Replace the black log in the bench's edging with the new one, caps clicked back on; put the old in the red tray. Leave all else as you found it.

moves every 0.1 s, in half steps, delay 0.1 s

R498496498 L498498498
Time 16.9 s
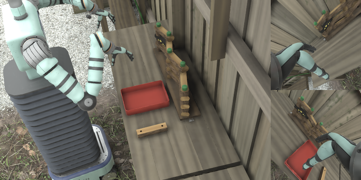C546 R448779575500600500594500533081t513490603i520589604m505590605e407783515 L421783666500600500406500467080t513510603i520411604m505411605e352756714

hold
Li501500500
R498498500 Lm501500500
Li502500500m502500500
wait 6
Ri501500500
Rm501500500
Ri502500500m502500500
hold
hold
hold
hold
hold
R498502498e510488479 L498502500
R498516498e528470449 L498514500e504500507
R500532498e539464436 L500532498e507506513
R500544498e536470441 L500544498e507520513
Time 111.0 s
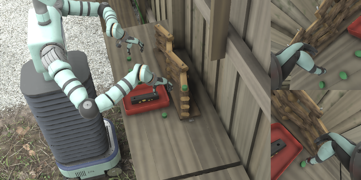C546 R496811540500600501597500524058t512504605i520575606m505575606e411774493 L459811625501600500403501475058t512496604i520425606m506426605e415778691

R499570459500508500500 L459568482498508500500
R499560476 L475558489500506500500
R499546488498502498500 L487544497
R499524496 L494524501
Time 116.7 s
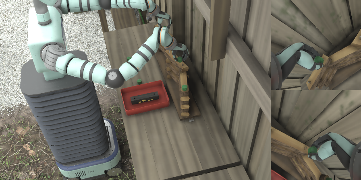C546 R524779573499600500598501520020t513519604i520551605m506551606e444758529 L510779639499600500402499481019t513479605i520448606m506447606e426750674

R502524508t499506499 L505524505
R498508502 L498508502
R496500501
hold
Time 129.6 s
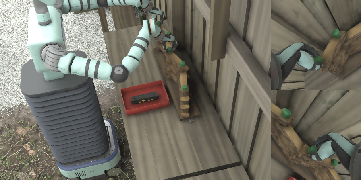C546 R510789603500600500598500520020t513521604i520554606m505553605e445766540 L499789664500600500402500481019t512479604i520448605m505446605e416763702

L496502501
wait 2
R498498500t500503499 L498498500t501496500i500502500m500502500
Rt500501500i500499500m500499500 Lt500499500i500501500m500501500
Rt500499500i500501500m500501500 Lt500501500i500499500m500499500
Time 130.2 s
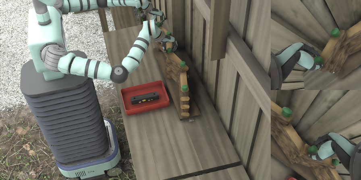C546 R510789603500600500598500520021t513520604i520554606m505553605e445766539 L498789664500600500402500481020t512479605i520448605m505446605e416763702

R498496500t500499500i500502500m500502500 L498496500t500501500m500498500
R496492501t500498500i500502500m500502500 L496490501t500502500i500498500m500498500
R496484501t500498500i500503500m500503500 L496482501t500502500i500497500m500497500
R492474500t500497500i500505500m500505500 L492474500t500504500i500496500m500496500
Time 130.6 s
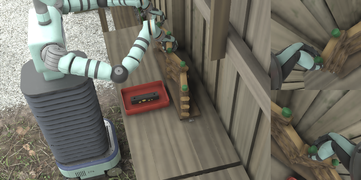C546 R510788603500600500598500520025t513518604i520556606m505555605e446766540 L498787664500600500402500481024t512481605i520446605m505443605e416762702

R487468497t500499500i500505500m500505500 L487468499t500502500i500495500
R476474495 L476474495i500495500
R468486493t500501500 L466486493t500499500m500499500
R474500495 L474500495m500499500
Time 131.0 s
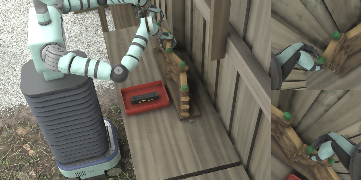C546 R506783602501600500598499520030t512517604i520561606m505560605e445764537 L494783663500600500402500480030t512483605i520440605m505440605e416761705

R487510499 L489512498
R496520501 L496520501
R498530500 L498528500
R500530500i500498500 L500528500
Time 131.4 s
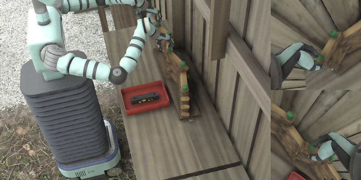C546 R504784601502600501598497520032t513518604i520563606m505562605e445766536 L492784663502600500402502481030t512482605i520439605m505439604e415762705

hold
Ri500496499 L505526503i499502500
R502528502i500495499
R502524502t500496500i499500500m500502501 L502522502t500504500i499498501m500497502
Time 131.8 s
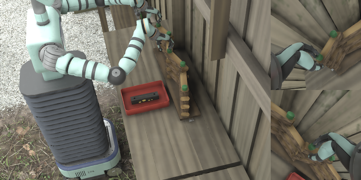C546 R504784602503600501598496520032t513518604i520563605m505561604e445766536 L493784663503600500402503481030t512482605i520439605m505439604e415763705

R500510502t500490500i499507501m500510501 L500508502t500509500i499491501m500490502
R500492500t500486500i499514501m501518501 L501492504t500514500i499483501m500482502
R498474498i500515500m501519500 L497472507i499482500m500480501
R490458494m500511500 L486454509i500490499m500483499
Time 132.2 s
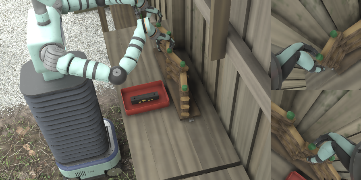C546 R504783601501600500598499520057t512506604i519575606m506577605e445764536 L493782663501600500402501481057t512494605i519424606m505424606e415761706

R467454481i501502500m500501500 L451454519i501500500m500498499
R444460467i500498500m500496500 L423464531i501503500m500505500
R427472457m500496500 L407476543m500506500
R424482451 L405484550
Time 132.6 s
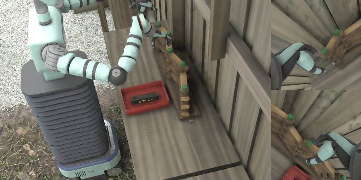C546 R494775595501600500598499520060t512503604i520576605m506577605e443760527 L479775670501600500402501481061t512497605i520424605m505423605e408758717

R428486453 L411484551
R435484455 L417484549
R447484465e479486460 L433486541e448488544
R460488476 L451488529e461492529
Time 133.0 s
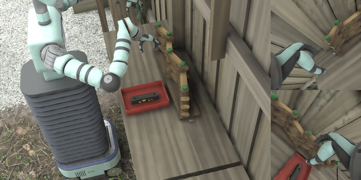C546 R480772586501600500598499520060t512503604i520576605m506576605e437756514 L461772680501600500402501481060t512497605i520424605m505424605e394755730

R479494486 L473492516e479494515
R493496495 Le495498503
hold
hold
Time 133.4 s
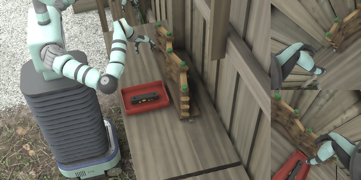C546 R478771584500600500598500520060t512503604i520576605m506576605e436755513 L458771682500600500402500480060t512497605i520424605m505424605e391754732

hold
hold
hold
hold
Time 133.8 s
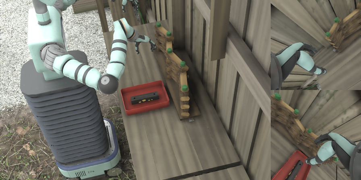C546 R478771584500600500598500520060t512503604i520576605m506576605e436755513 L458771682500600500402500481060t512497605i520424605m505424605e391754732

hold
L498498500
hold
hold
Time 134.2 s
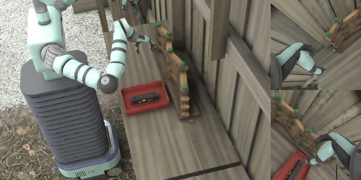C546 R478771584500600500598500520060t512503604i520576605m506576605e436755513 L458771682500600500402500481060t512497605i520424605m505424605e391754732

hold
hold
hold
hold
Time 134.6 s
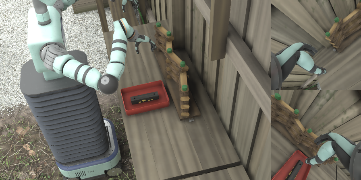C546 R478771584500600500598500520060t512503604i520576605m506576605e436755513 L458771682500600500402500481060t512497605i520424605m505424605e391754732

done
